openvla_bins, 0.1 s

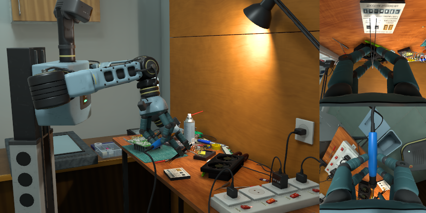R 1 102 1112, 21 98 0, -91 20 36, 13, tips 18 -14 131, 19 15 130, -19 15 130, -19 -15 130. L 91 164 1404, 56 77 30, -28 -16 95, 11, tips 19 15 132, 19 -13 132, -19 -8 131, -19 8 131. Base. Camera 517, -1 -98 -17

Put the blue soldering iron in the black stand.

128 128 128 128 128 128 0 128 128 128 128 128 128 128 128 128 128 128 128 128 128 128 128 128 128 26 128 128 128 128 128 128 128 128 128 128 128 128 130 129 134
